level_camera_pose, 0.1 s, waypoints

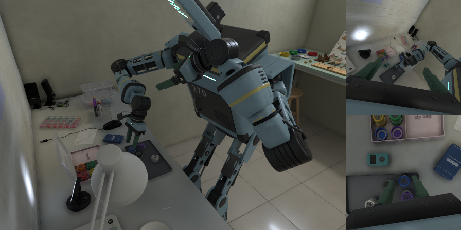R -197 705 939, -26 94 -20, -62 -1 78, 47. L -12 283 741, -70 52 48, 41 -25 88, 110. Base. Camera 763, 0 50 86, 100 -1 0
R451676485474594480438499578047 L497571435430552548541475588110 B500500500

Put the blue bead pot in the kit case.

R452677486474594480438499578047
